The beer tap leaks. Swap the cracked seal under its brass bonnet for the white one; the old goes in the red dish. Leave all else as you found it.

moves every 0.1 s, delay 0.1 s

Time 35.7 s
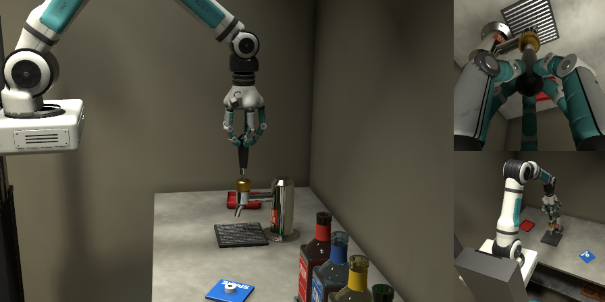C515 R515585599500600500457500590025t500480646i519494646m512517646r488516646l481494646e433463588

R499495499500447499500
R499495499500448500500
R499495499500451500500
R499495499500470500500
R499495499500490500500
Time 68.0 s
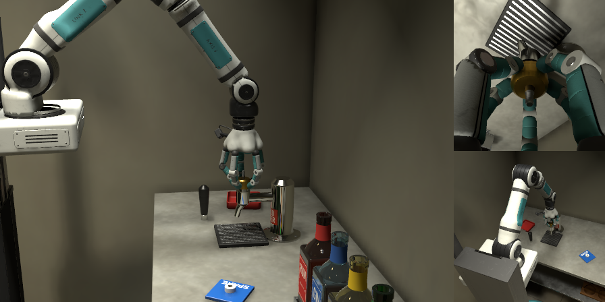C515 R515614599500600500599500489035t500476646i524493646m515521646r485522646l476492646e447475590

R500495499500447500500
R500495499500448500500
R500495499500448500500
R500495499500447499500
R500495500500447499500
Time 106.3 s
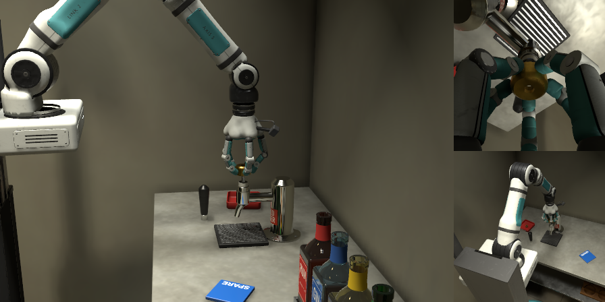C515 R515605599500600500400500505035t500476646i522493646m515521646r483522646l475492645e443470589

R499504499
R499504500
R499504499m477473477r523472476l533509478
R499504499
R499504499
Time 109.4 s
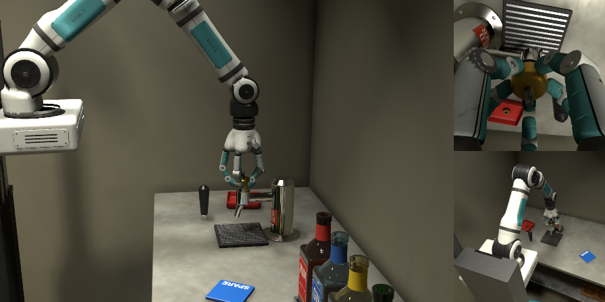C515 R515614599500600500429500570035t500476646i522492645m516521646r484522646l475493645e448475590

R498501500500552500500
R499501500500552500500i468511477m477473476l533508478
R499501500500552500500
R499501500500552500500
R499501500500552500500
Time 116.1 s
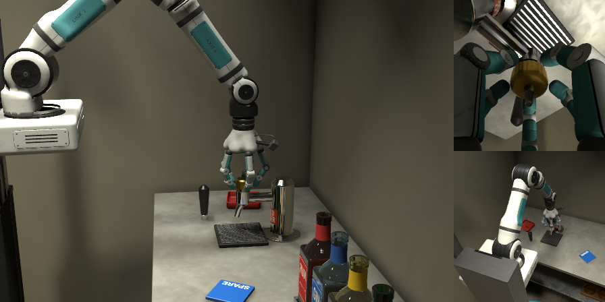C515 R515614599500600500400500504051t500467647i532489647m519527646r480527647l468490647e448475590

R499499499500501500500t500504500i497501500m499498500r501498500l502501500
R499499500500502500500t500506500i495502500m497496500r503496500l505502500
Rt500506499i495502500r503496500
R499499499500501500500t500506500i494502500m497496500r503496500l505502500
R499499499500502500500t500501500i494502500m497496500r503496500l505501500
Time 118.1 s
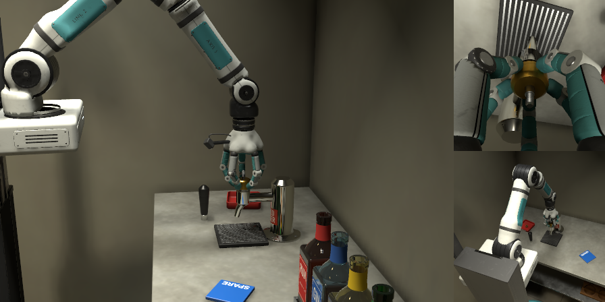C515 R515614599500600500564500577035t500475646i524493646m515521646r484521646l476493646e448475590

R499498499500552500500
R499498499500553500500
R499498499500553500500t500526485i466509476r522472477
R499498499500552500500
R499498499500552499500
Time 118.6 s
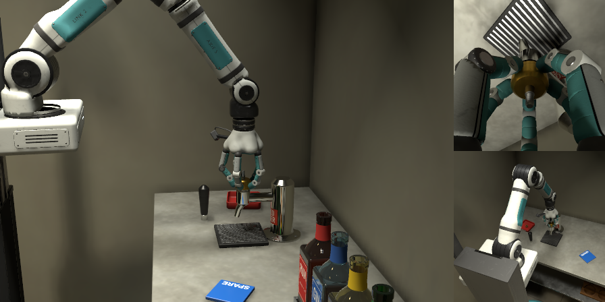C515 R515615599499600500599501487035t500475646i524493646m515521646r485521646l476493646e448475590

R500498499500553499500
R500498499500553500500
R500498499500553500500
R499498499500552500500
R499498499500552500500
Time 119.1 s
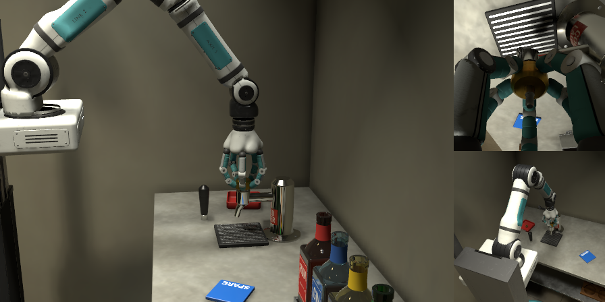C515 R515615599500600500542500409035t500475646i524492646m516521646r485521646l476493646e448476590

R499498499500553500500
R499498499500553500500
R499498499500552500500
R499498499500552500500
R499498499500553500500
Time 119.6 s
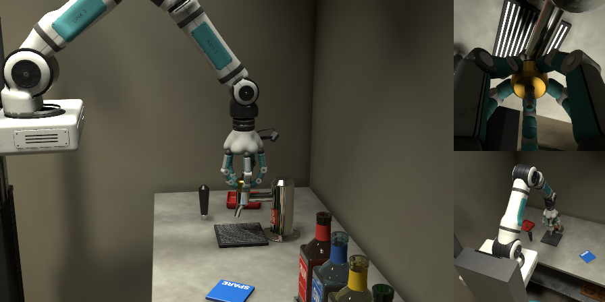C515 R515615599500600500447500415035t500475646i524492646m516521646r485521646l476493646e448476590

R499498498500553500500
R499498499500542500500
R499498499500521500500
R499498499500506500500i465508476m478473477
hold
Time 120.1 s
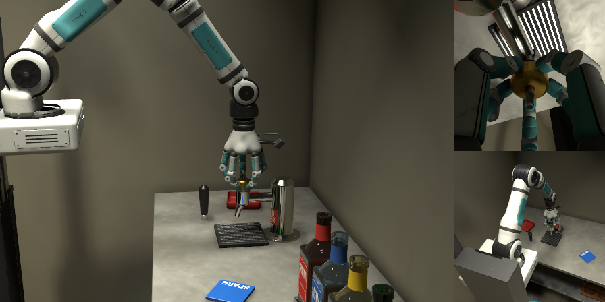C515 R515615599500600500405500469035t500475646i524492646m515521646r485521646l476493646e448476590

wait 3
R498497499
hold
hold
Rt500515493i479505489m487484490r513484490l519505490
R498497499500499500500t500501499i498501499m499498499r501498499l502501499
R499497499500498500500t500499500i501500500m500501500r500501500l499500500
R499498499500498500500
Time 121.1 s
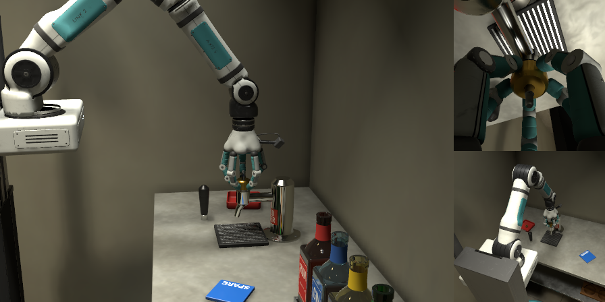C515 R515614599500600500405500468038t500473647i526492647m516521646r484522646l475492646e448475590

R499498499500496500500t500500499m500500499r500500499
R499498499500490500500i500500499m500500499r500500499l500500499
R499499499500473500500t500497499i503498499m503503499r498503499l497499499
R499499499500457500500t500494500i506497499m504505500r497505500l494498500
R499499499500450500500m503504501l493498500
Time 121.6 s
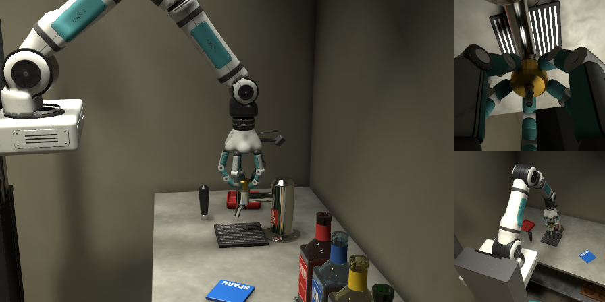C515 R515614599500600500419500441043t500470646i528491646m518524645r482524646l472491646e448475590

R499499499500448500500t500498501i503499501r499502501l497499501
R499499499500448500500
R499499499500448500500
R500499499500448500500
R500499499500448500500
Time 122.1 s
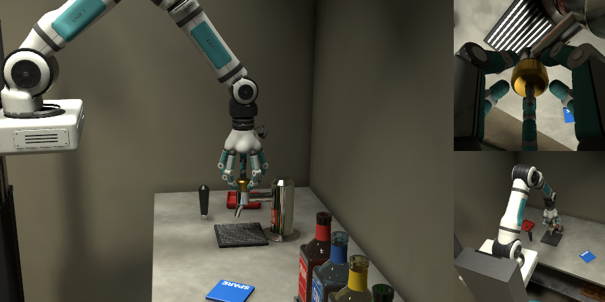C515 R515614599500600500505500400051t500467647i533489647m520527646r481527647l468489647e447475590

R499499499500448501500
R499499500500449501500
R499500500501449500500
R499500499501448500500
R499499499500448500500
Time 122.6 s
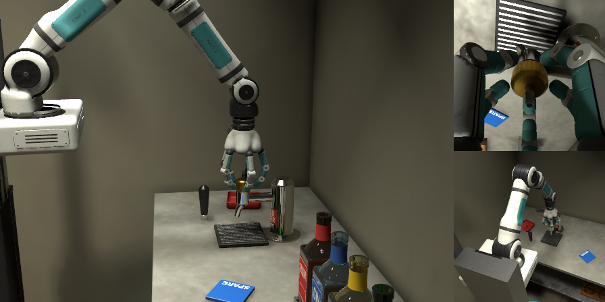C515 R515614599500600500586500449051t500467647i532489647m520527646r481527647l468490647e448475590

R499499499500448500500
R499499499500448500500
R499499499500449500500
R500499499500449500500
R500499499500448500500
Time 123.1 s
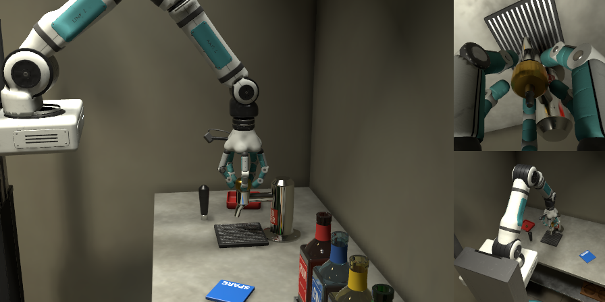C515 R515614599499600500590501544051t500467647i532489647m520527646r481527647l468490647e448475590

R499499499501448500500
R499499500501448500500
R499499499500448499500
R499499499500448499500
R499499499500449500500
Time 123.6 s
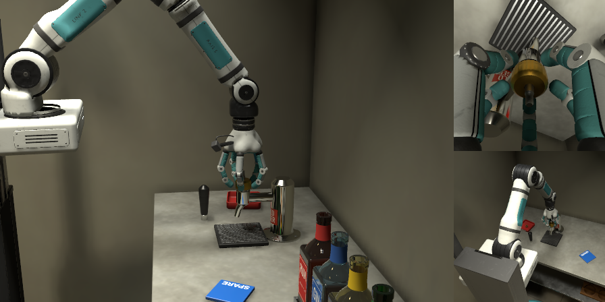C515 R515614599500600500511500599051t500467647i532489647m520527646r481527647l468490647e448475590

R499499499500449500500
R499499500500448500500
R499499500500448500500
R499499499500448500500
R499499499500448500500
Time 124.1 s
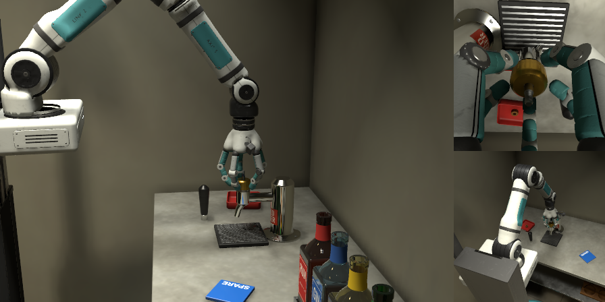C515 R515614599499600500423500564051t500467647i532489647m520527646r481527647l468490647e448475590

R499499499500449499500
R500499499501462499500
R499499499500483500500
hold
hold
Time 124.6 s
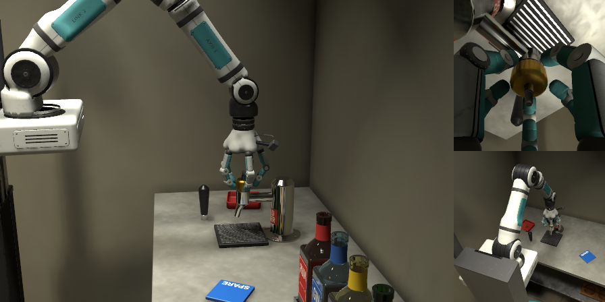C515 R515614599500600500400500505051t500467647i532489647m520527646r481527647l468490647e448475590

hold
hold
hold
R500500499
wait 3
Rt500503500i497501500m499499500r501498500l502501500
R499499499501501500500t500506500i495502500m497497500r503496500l505502500
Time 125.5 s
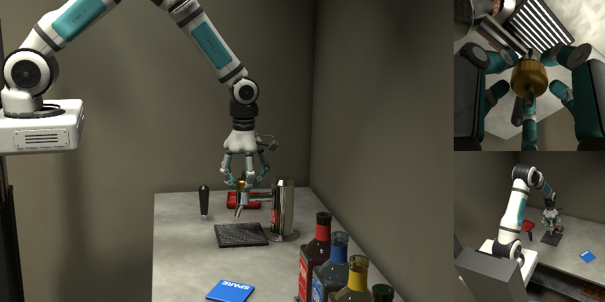C515 R515614599500600500400500505050t500467647i532489647m520527646r481527647l468490647e448475590

R499499499501502500500t500506500i495502500m497497500
R499499499500502500500t500506500i494502500m497496500r503496500l505502500
Ri494502499m498496500r503496500l505501500
R499500500500503500500t500501499i494502500m498496500r501498500l505501500
R499500499500509500500i499500499m497496500r500500499l501500500
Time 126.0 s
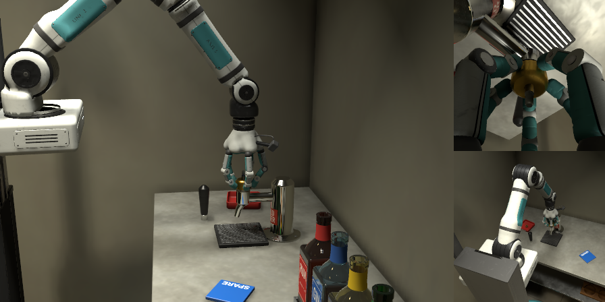C515 R515614599500600500400500508039t500473648i526491647m517522647r484523647l474492647e448475590

R499500499500517500500t500509497i491503496m495494497r505492496l508503496
R499500499500532500500t500519492i477508487m487484489r513480488l522507488
R499499500500546500500t500527485i467511478m480474479r520471479l533510478
R499499500500551500500t500528484i465511476m479472477r521469477l535511476
R499499500500552500500r520470477
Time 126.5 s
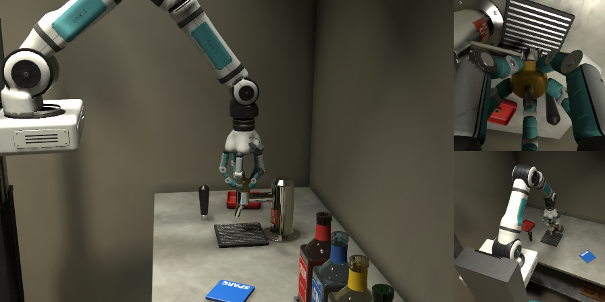C515 R515615599500600500421500561035t500475647i524493646m515521646r486522646l476492646e448476590

R499498499500553500500t500527484
R499498499500553500500r519470477l533511477
R499498500500553500500
R499498500501552500500
R499498499501552500500
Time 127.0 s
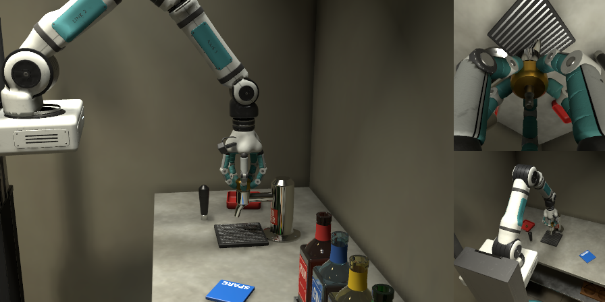C515 R515615599500600500509500600035t500475647i524493646m515520646r486522646l476492646e448476590

R499498499500553500500
R499498500500553500500
R499498500500553500500
R499498499500552500500
R499498499500552500500i465509476r518469477
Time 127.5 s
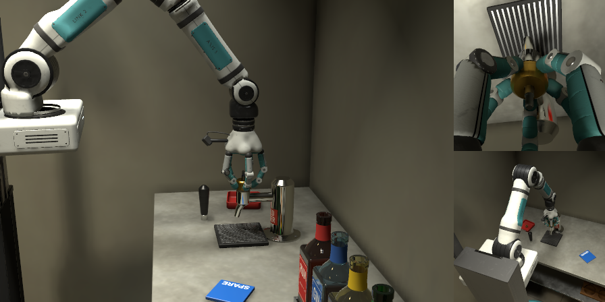C515 R515615599500600500589500545035t500475647i524493646m515521646r486522646l476492646e448476590

R499498499500553500500
R499498499500553500500
R499498499500552500500
R499498499500552499500
R499498499500553499500
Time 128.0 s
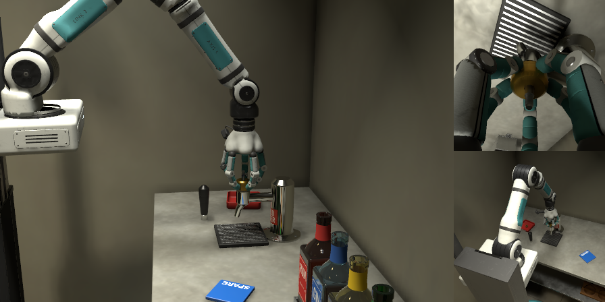C515 R515615599499600500586500450035t500475647i524493646m515520646r485522646l476492646e448476590

R499498499500553500500
R499498499500553500500
R499498499500552500500
R499498499500552500500
R499498499500553500500
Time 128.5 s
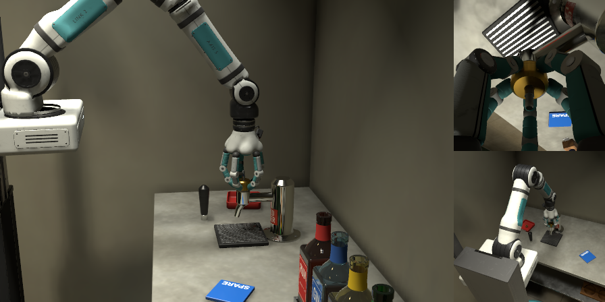C515 R515615599500600500504500400035t500475647i524493646m515520646r485522646l476492646e448476590

R499498499500553500500
R498498499500552500500
R498498499500552500500
R499498499500553500500i465508476m479473477r517469477
R499498499500543500500
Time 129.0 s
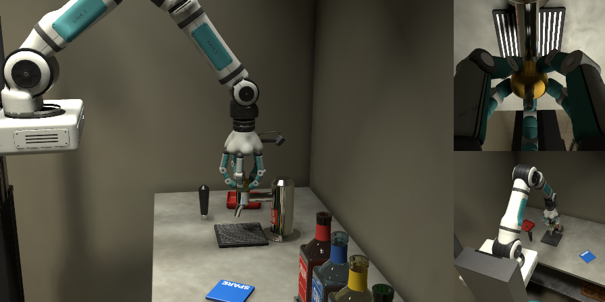C515 R515615599500600500418500443035t500475647i524493646m515520646r485522646l476492646e448476590

R499498499500521500500
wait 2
R499498500500500500500
hold
Rt500516492i479504489m488484489r510481489l520507489
R499498500500499500500t500502499i498501499m499498499r501498499l502501499
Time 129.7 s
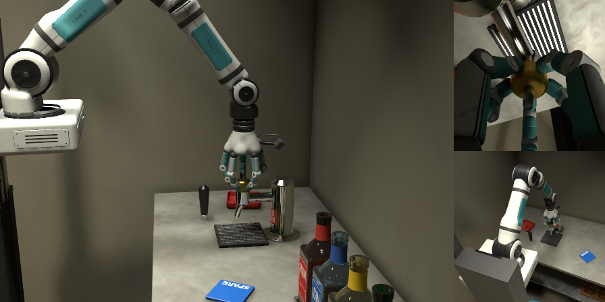C515 R515615599500600500405500469035t500475647i524493646m515521646r485521646l476492646e448476590

Rt500499500i501500500m500501500r499500500l499500500
R499499499500499500500
R499499499500497500500t500500499m500500499r500500499
R499499499500494500500t500500499i500500499l500500499
R499499500500484500500t500496500i503498500m502503500r498503500l497499500
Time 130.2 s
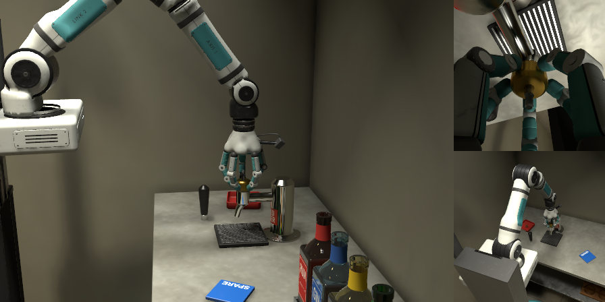C515 R515615599500600500406500465040t500472647i527493647m516523646r484523646l473491647e448476590

R499499500500466500500t500493499i506497499m505506500r496506500l494498499
R499499499500453500500t500494500i506497500r496505501l494499500
R499499499500449500500t500498500i503498500m502502500r498502500l497499500
R499499499500448500500
R499499499500448500500r500499500
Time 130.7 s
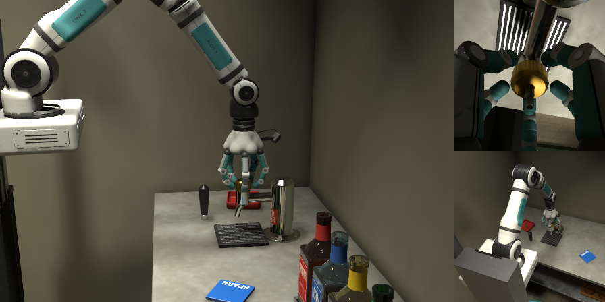C515 R515615599500600500455500411052t500466647i532489646m520528646r480528646l468490646e448476590

R499499499500448500500
R499499499500448500500
R499499499501448500500
R499499499501449500500
R499499499500449500500
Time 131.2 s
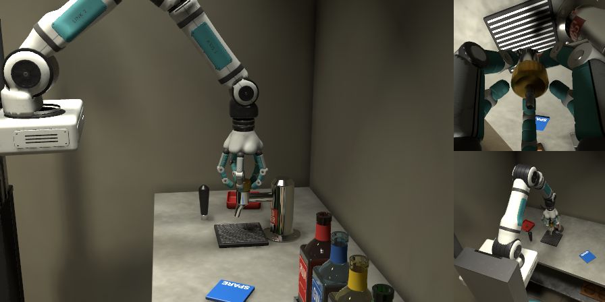C515 R515615599500600500550500414051t500467647i532489646m520527646r480527646l468489646e448476590

R499499499500448500500
R500499499500448500500
R500500499500448500500
R499500499500448500500
R499499499500452500500
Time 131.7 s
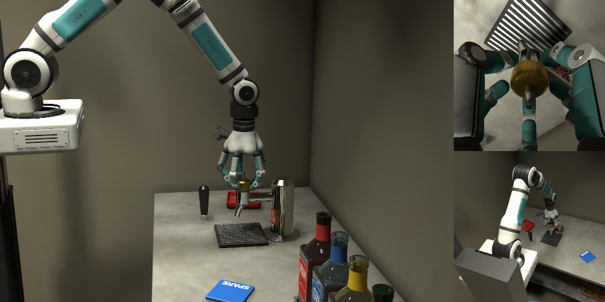C515 R515615599500600500600500495051t500467647i532489646m520527646r480527646l468489646e448476590

R499499499500471500500
R499499500500490500500
hold
hold
Rt500502500i499501500r501499500l501501500
R499499499501501499500t500505500i496502500m498497500r503496500l504502500
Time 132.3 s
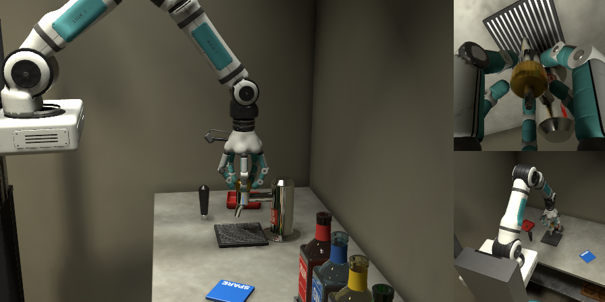C515 R515615599500600500595501531051t500467647i532489646m520527646r480527646l468489646e448476590

R499499499501502499500t500505500
R499499498500502500500t500505500i496501500r503496500l504501500
Rt500505500i495501500m498497500r503496500l504501500
R500499499500503500500t500505500m498497501r503496500l504501500
R499499500500509500500t500499500i495502500r500500499l504501500
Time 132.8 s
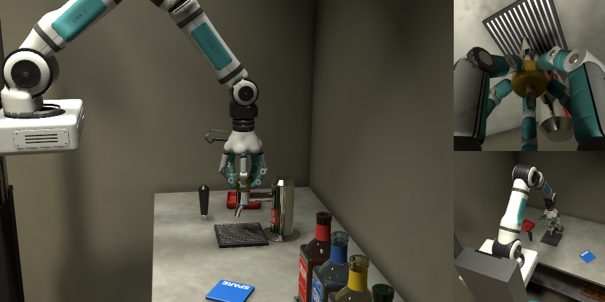C515 R515615599500600500596500528040t500473647i527491647m517524646r483523647l473491646e448476590

R499499500500517500500t500499499i500500499m497496500r500500499l504501500
R500499500500532500500t500507497i493503497m496495497r505493497l506502497
R500499499500545500500t500518493i481507490m488484490r514481490l520506490
R499499499500551500500t500526486i469510481m480475480r520473480l532509479
R499499499500552500500t500528484i467511477m478473477r521470476l535509476
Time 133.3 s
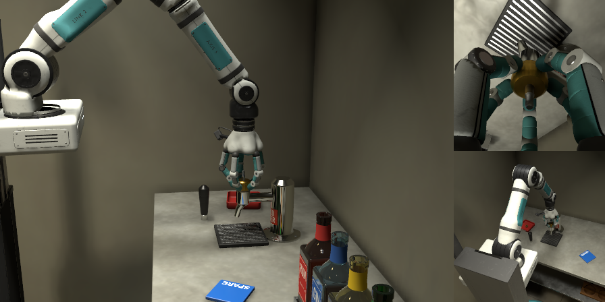C515 R515615599500600500596500472036t500474647i524492646m517521646r485521646l475493646e448476590

R500499499500544500500
R500499499500531499500i468511478l534507477
R499498499500523499500t500524487i472510482m480477482r518473480l531506480
R499498499501521500500t500525485i470510480m478476480r520471478l533506478
R499499499501521500500t500520490i477508487m482482486r515477485l526504485
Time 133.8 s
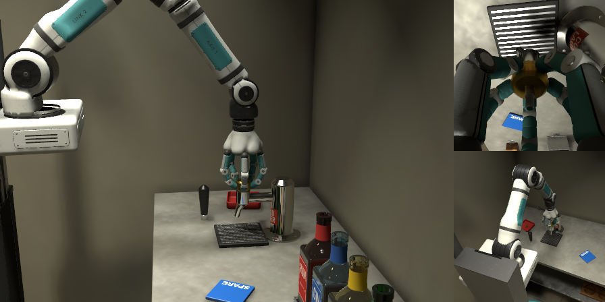C515 R515615599500600500558500418035t500475646i524492646m517520646r485521646l475494646e448476590

R499499499500521500500t500519490m483482487
R499499499500521500500i477507487r515478485l526504485
R499499499500521499500m482482487
R499499499500521499500
R499499499500521500500
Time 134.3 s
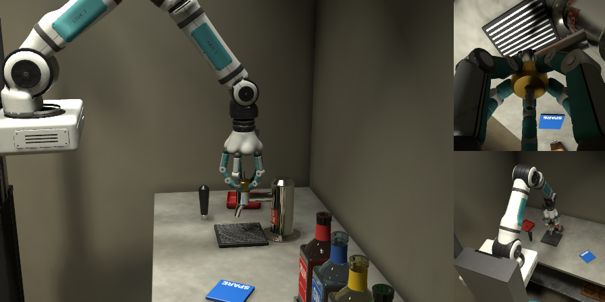C515 R515615599500600500521500402036t500475646i524492646m516521646r485521646l475493646e448476590

R499499499500521500500t500522488i474509484m480480483r517475482l529504482
R499499499500521500500t500524486i471510481m478477480r518472479l532505479
R499499499500521500500t500527484i468511478m476475477r520469476l535505476
R499499499500521500500i468512479m475476478
R499498499500518500500i469513479m474477478r518469477l535503477
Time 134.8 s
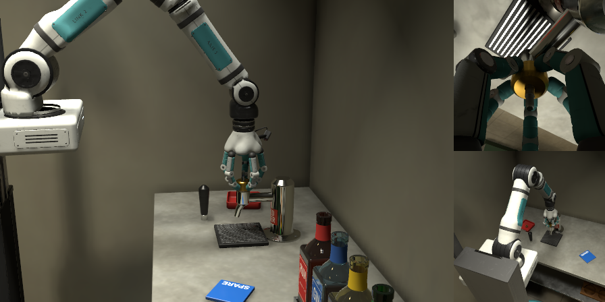C515 R515615599500600500481500402035t500475646i523490646m518519646r487522646l475495646e448476590

R499498499500512500500i469515479m472478478r516468477l536501477
R499498499500509500500i470516479m471479478l536499477
R499499499500499500500
Ri470517479m470480478r514467477l537497476
hold
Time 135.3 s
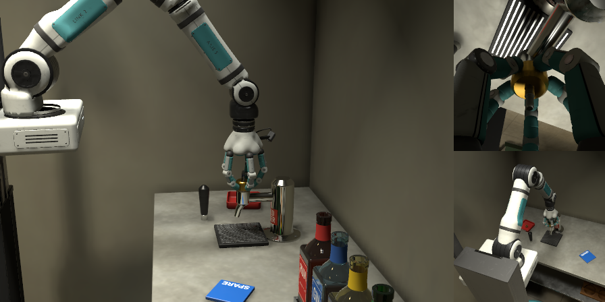C515 R515615599500600500471500404035t500475646i523490646m518519646r487522646l475495646e448476590

hold
Ri471517479m470480478l537497476
Rt500520489i477513485m478481483r512474483l530502482
R499499499500501500500t500507497i492505496m492494496r504490496l511500496
Rt500499500i500500501m500500501r500500501l500500501
Ri501500500m500501500r499500500l500499500
R499500500500500500500r500500499l500499499
Rt500500499m499501499r500500499l500499499
R499498499t500498499i502500499m500502499r498502499l498499499
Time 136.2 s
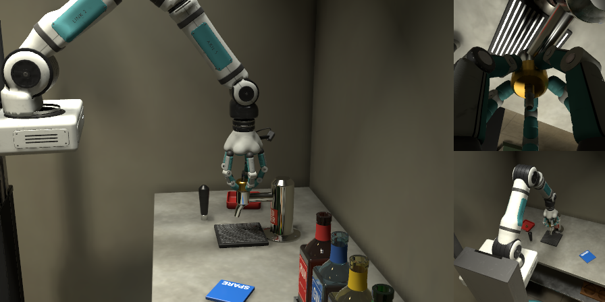C515 R515615599500600500472500404039t500473647i525489646m520520646r486524646l473495647e448476590

R499491499t500496500i503499500m501503500l497498500
R499482499500499500500t500497500i503499500m501503500r498502500
R499472499500490499500i502500500m500502500r499501500l499499500
R499466500500478500500t500499500i501501500m499501500r498500500l500499500
R497468502500464500500i501502500m498501500r498500500l500498500
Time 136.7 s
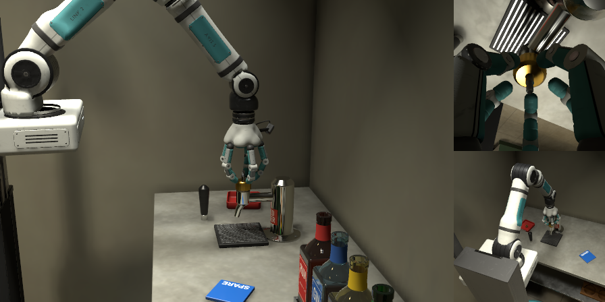C515 R515608599500600500478500402046t500469646i528488646m521523646r484526646l470493646e444472590

R494475505500453500500m498501501r498500501
R486485514500447500500i501501501m499501501
R479494523500444500500
R472504531500443500500
R469512535500443500500
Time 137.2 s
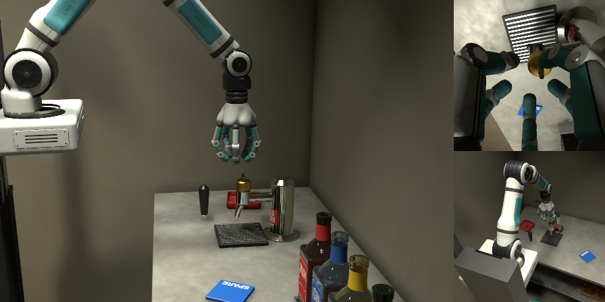C515 R510597606500600500562500421047t500469646i530490647m519525647r482526647l470491646e436465591

R468519535500443500500
R469523533500442500500
R472525530500443501500
R476525526500447501500
R481523519501461500500
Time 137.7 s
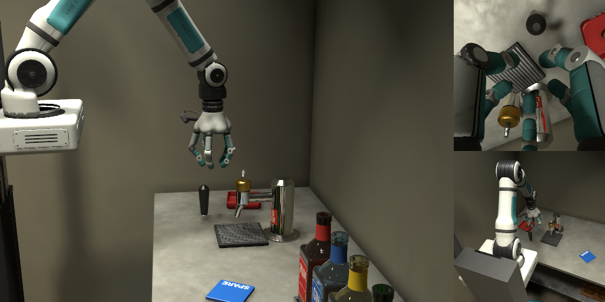C515 R493608625500600499598500519047t500469646i530490647m519525647r482526647l470491646e434466601

R486521513501478500500
R492517506501490500500
R496513502
R499507499
hold
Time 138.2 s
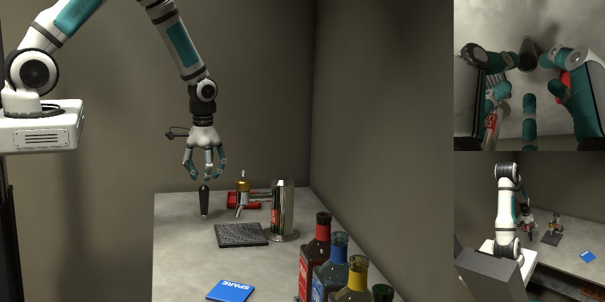C515 R487619632500600500582500557047t500469646i530490647m519525647r482526647l470491646e437471607

hold
R499499499
R499500499
R499505498
R499512496
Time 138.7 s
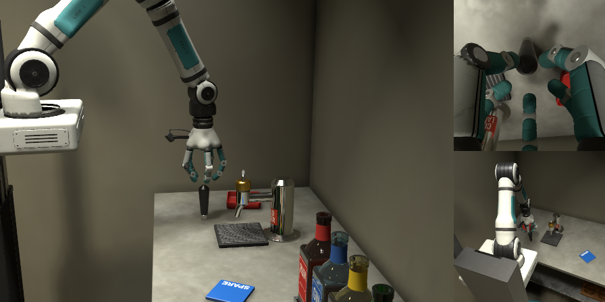C515 R487620632500600500582500557047t500469646i530490647m519525647r482526647l470491646e438471608

R499518496
R500520498
R500517499
R499512499
R498506499
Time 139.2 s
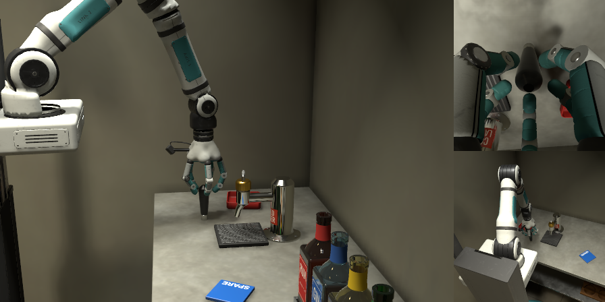C515 R487630631500600500582500557047t500469646i530490647m519525647r482526647l470491646e443477610

R499501499
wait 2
Rt500501500i498501500m499499500r500499500
R500499499499501500500t500504500i495502500m497496500r502496500l503501501
Rt500505500i495502500m496496500r503496500l504501501
R499499499t500505500i494502500m496496500r503496500l504501500
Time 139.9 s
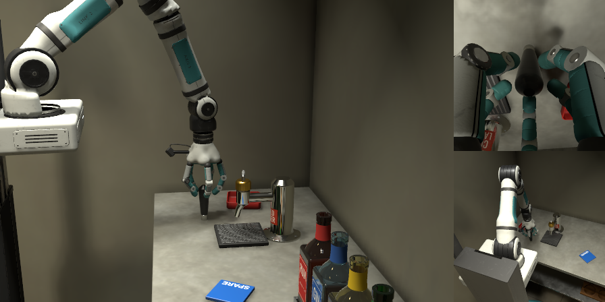C515 R487631631500600500583500556044t500470646i528491647m518524647r482525647l471491646e444478610

Rt500505500i494502500m496496500r503496500l506501500
Rt500504500i494502500m497495500r503496500l506501500
Rt500505501i494502500m497495500r503496500l505502500
Rt500505500i494502499m497495499r503496499l506502499
R499499499501501500500t500501499i497501498m498497498r501498499l503501498
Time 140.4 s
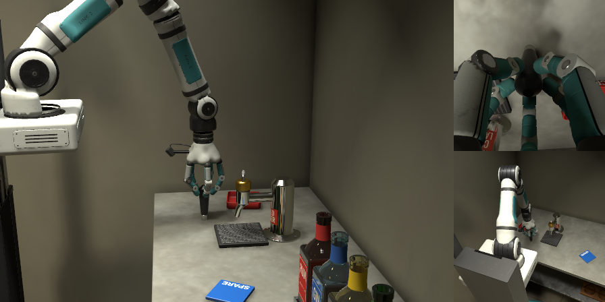C515 R487631631500600499583500556030t500477647i520493648m513518647r486519647l478492647e444478610

Rt500510494i484505490m490486491r509487492l516505491
Rt500519488i472509480m483476481r517477482l528509481
R500498499t500525484i465512473m479471473r521471474l535512474
R500492499i466511474m479472474r521472475
R500484498500499500500t500523485i467511475m479472475r520472476
